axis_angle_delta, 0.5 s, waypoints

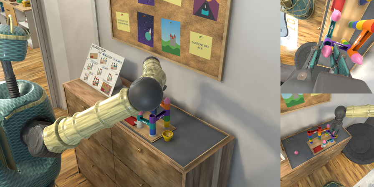R 650 -265 220, 0 0 -100, 100 -3 0, 34. Base. Camera -244 -1204 1026, 57 66 -49, 75 -67 -3

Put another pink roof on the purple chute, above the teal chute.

position: 0.1 -0.2 -2.6; gripper: 0.0
base: 0.0 0.0 0.0
